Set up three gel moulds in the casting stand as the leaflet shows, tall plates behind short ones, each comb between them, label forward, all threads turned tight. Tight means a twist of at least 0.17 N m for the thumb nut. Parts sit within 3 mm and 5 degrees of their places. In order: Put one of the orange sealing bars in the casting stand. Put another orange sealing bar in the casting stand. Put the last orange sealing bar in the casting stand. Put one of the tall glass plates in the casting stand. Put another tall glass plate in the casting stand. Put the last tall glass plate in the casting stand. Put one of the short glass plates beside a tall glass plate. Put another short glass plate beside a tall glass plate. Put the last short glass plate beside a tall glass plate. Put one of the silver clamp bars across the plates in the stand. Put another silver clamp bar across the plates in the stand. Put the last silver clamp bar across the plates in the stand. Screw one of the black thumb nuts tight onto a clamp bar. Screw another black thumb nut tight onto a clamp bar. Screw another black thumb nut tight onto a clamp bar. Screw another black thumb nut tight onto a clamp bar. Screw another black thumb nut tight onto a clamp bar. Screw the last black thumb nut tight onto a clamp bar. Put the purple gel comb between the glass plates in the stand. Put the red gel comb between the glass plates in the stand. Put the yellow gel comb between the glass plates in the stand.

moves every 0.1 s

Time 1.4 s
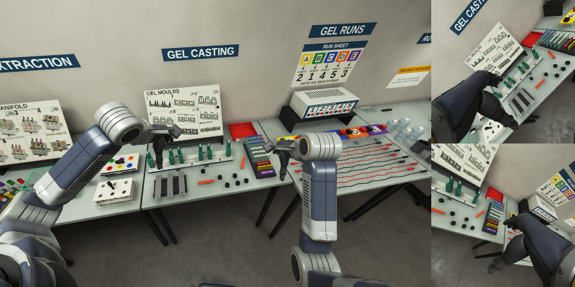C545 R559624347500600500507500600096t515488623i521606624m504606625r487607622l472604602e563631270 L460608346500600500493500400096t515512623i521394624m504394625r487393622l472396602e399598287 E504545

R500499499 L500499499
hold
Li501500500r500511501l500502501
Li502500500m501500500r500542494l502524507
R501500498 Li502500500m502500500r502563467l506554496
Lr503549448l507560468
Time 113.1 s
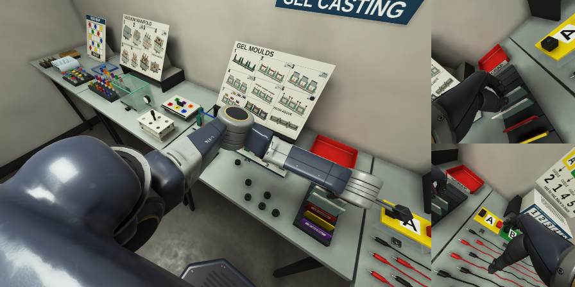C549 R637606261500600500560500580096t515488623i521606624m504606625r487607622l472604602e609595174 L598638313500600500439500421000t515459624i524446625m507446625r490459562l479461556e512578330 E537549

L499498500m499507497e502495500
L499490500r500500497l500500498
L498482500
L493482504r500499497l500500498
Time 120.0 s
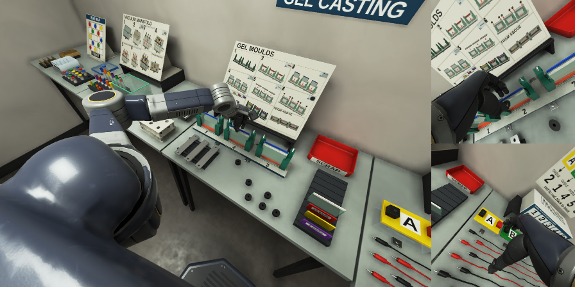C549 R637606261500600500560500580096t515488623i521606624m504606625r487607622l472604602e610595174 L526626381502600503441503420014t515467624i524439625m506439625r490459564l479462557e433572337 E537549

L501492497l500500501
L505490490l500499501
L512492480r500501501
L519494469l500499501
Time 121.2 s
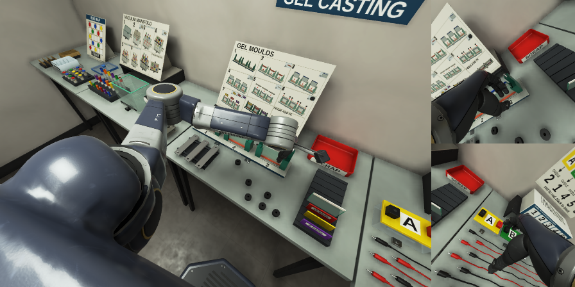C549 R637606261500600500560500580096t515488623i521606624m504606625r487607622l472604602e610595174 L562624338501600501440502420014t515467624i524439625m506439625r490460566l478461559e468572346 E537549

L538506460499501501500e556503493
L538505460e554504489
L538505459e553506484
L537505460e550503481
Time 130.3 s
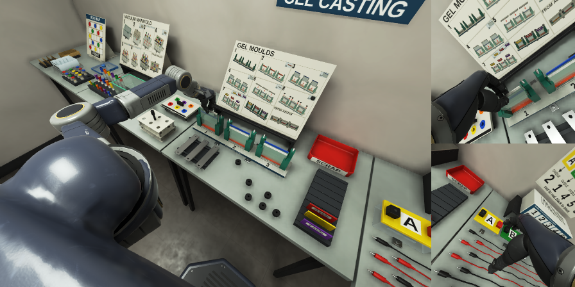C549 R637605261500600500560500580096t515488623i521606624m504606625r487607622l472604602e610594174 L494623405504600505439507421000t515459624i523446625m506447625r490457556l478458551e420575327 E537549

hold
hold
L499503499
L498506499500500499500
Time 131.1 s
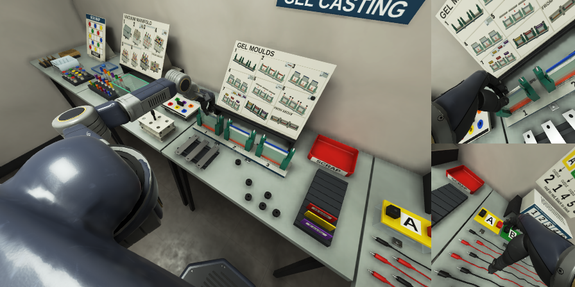C549 R637605261500600500560500580096t515488623i521606624m504606625r487607622l472604602e610594174 L493626405505600505439507421000t515459624i524446625m506447625r490457556l478458551e420577327 E537549

Lt500502500i500498500m500498500
Lt500503500i500497500m500497500
Lt500504500i500496500m500496500
Lt500506500i500495500m500494500r500502504l500501501
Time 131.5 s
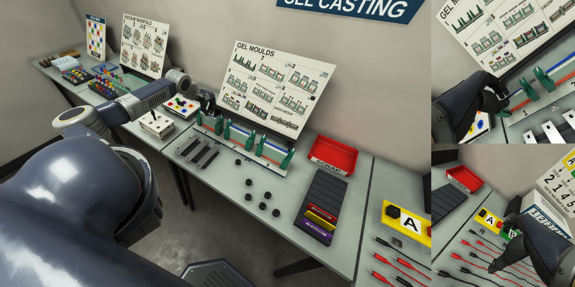C549 R637605261500600500560500580096t515488623i521606624m504606625r487607622l472604602e610594174 L493626405505600505439507421005t514463624i524443625m506443626r490457556l478458551e420577327 E537549

Lr500501504l501502505
Lr500502507l500501504
Ll500501503
L499498498500501500500t501505500i500495501m500495500r500500503l500500502
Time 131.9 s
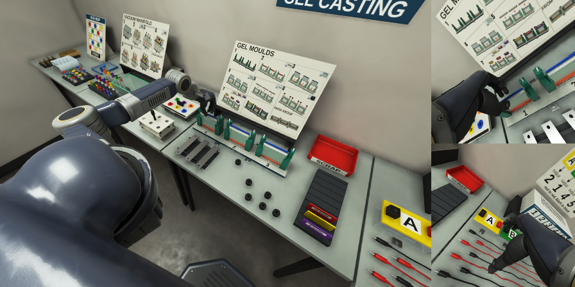C549 R637605261500600500560500580096t515488623i521606624m504606625r487607622l472604602e610594174 L493626405505600505439507421014t514468624i524439625m506439626r490460563l478460556e420577327 E537549

L498494496500503500500t501512500i500488501m500488500r500500502e498495499
L497491492500507500500i500489500r500500502l500500502
L494493483499515500500t500507500r500500502
L491498476499523500500l500500502
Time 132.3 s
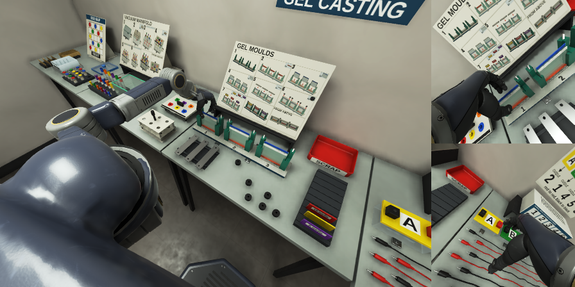C549 R637606261500600500560500580096t515488623i521606624m504606625r487607622l472604602e610595174 L491624400505600503426506433037t515479624i524427625m506427626r490460565l478460558e417577325 E537549

L490500474499528501500r500500501l501500501
L490503474499530501500l501500501
L492508477499531501500e501508498
L493512480500531501500e505506503
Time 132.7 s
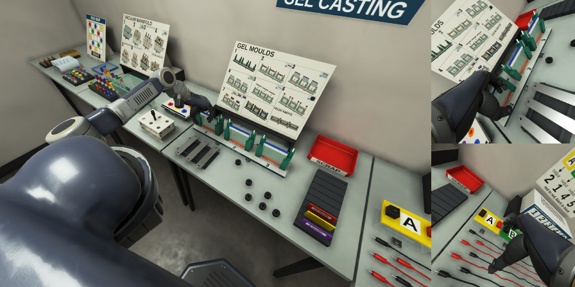C549 R638606261500600500560500580096t515488623i521606624m504606625r487607622l472604602e610595174 L488625391505600501406505466038t515480624i524427625m506427626r490460566l479460559e416582322 E537549

L493514481500530502500e508506506
L494515481500530502500e510506507
L494516481500531501500e511504508
L493516481500531501500e511503508
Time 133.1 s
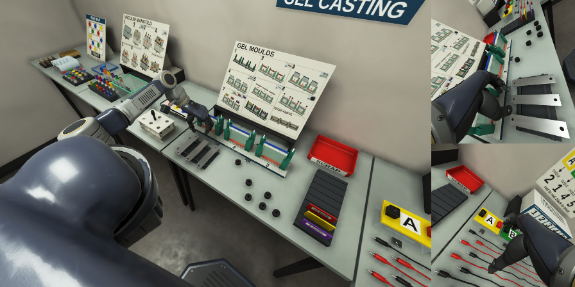C549 R638606261500600500560500580096t515488623i521606624m504606625r487607622l472604602e610595174 L485633381503600499402503518038t515480624i524427625m506427626r490460566l479460559e419584324 E537549

L493516479501530501500e510503508
L493516479501528501500e508502506
L493515480500524501500
L494512484500518501500
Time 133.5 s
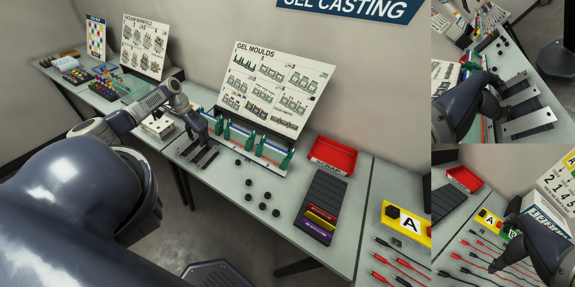C549 R638606261500600500560500580096t515488623i521606624m504606625r487607622l472604602e610595174 L482640373501600499416501555038t515480624i524427625m506427626r490460566l479460559e422586326 E537549

L497506491500509501500
hold
L499499499
L499499499500500500500
L499502500
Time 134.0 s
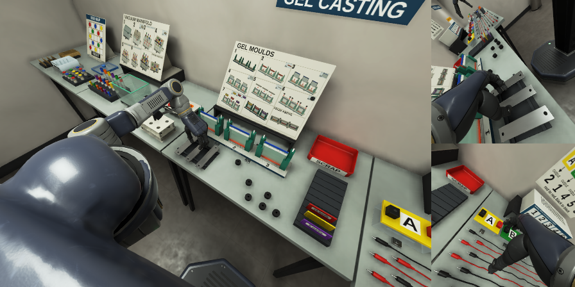C549 R637606261500600500560500580096t515488623i521606624m504606625r487607622l472604602e610595174 L481641372500600499419501559038t515480624i524427625m506427626r490460566l479460559e423586326 E537549

L499509500501500500500
L499516499502500500500
L499518499
L500516499t500494500i500504500m500506500
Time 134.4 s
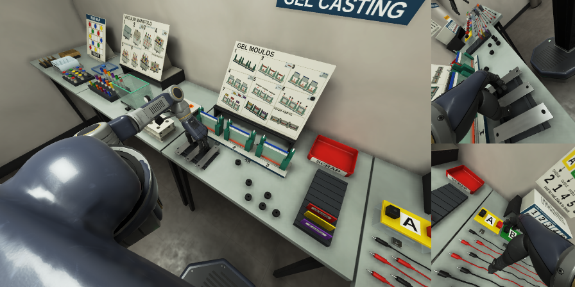C549 R638606261500600500560500580096t515488623i521606624m504606625r487607622l472604602e610595174 L481648372500600501419500559037t515479625i524427625m506427626r490460566l479460559e424589325 E537549

L500512499
L499508499t500495500i500504500m500506500e502501502
L499504499t500495500i500504500m500506500
Lt500501500i500504501m500501500
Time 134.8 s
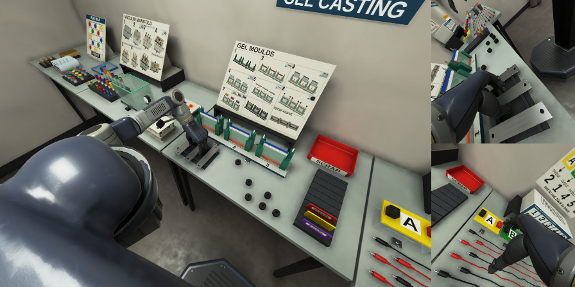C549 R637606261500600500560500580096t515488623i521606624m504606625r487607622l472604602e610595174 L481651372500600501419500559026t515474625i524432625m506433626r490460566l479460559e424590325 E537549

Li500504500
Lt500492498i500502499m500505498
Lt501482495i499505498m500509497r500500497l500500498
Lt502474492i499508497m500512495
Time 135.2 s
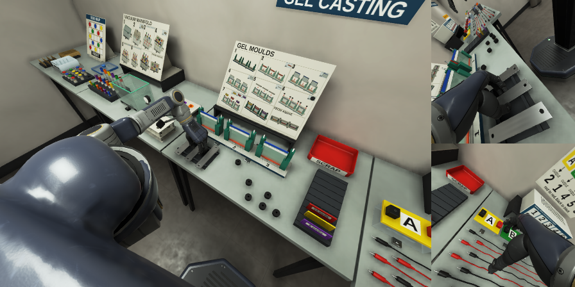C549 R638606261500600500560500580096t515488623i521606624m504606625r487607622l472604602e610595174 L481651372500600501419500559024t515473624i524434625m506434626r490460564l479460558e424590325 E537549

Li499510497r500500497l501500497
Lt502477493r500500497
L500496500500499500500m499512495r500500497l501499498
L500486500500496500500r500500497l500500498
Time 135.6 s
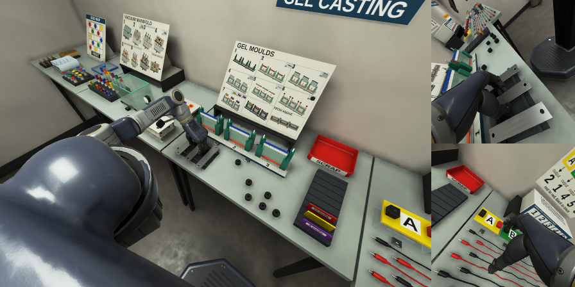C549 R638606261500600500560500580096t515488623i521606624m504606625r487607622l472604602e610595174 L481650372500600501418500558024t515473624i524434625m506434625r490460561l479460555e424590325 E537549

L501476502500491500500r500500497l500500498
L504469508500482500500e490489497
L506468515500474500500r500499497l500499498e490488497
L508471519500471500500e493490498
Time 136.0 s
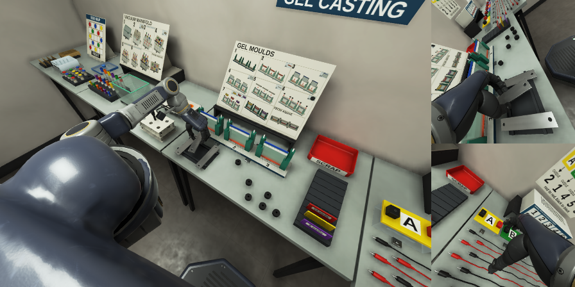C549 R638606261500600500560500580096t515488623i521606624m504606625r487607622l472604602e610595174 L483637377500600501405500530024t515473624i524434625m506434625r490459558l479459553e420586324 E537549

L509474521500470501500e495491499
L509477522500470501500r499499499l500499499e496491500
L508479523501470500500e496489501
L508480523501470500500e497487502
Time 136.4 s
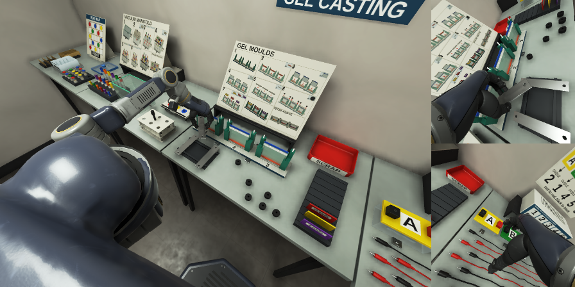C549 R638606261500600500560500580096t515488623i521606624m504606625r487607622l472604602e610595174 L487628387499600500401499485024t515473624i524434625m506434625r490458557l478458551e418581324 E537549

L508480523500470500500i498510497r500498499e500485505
L509480523500470500500
L510482525500470500500
L512487529500470500500
